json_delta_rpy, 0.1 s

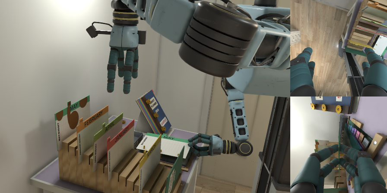R 186 -239 60, 100 -5 -4, -5 -8 -100, 0, tips 19 -5 130, 19 7 130, -19 7 131, -19 -5 130. L 415 218 461, 0 0 -100, 0 -100 0, 112, tips 19 66 131, 19 -66 131, -19 -66 131, -19 66 131. Base. Camera 301 895 663, 8 -94 -33, -99 -11 6

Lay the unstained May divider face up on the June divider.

{"right": {"position": {"x": -0.1, "y": -0.3, "z": -3.6}, "rotation": {"roll": 0.9, "pitch": 1.9, "yaw": 0.1}}}
